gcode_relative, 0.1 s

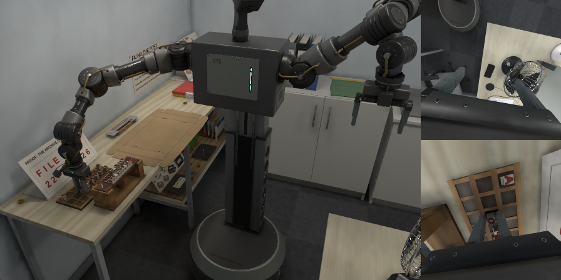R 502 -552 31, 0 0 -100, 5 -100 0, 25. L 354 525 501, 0 0 -100, 0 100 0, 110. Base. Camera 1315 448 976, -77 -36 -52, -41 91 -2

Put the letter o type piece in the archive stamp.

T1 G91 G1 X0.1 Y0.2 Z-0.3 A0.0 B0.1 C-0.5 S7.9
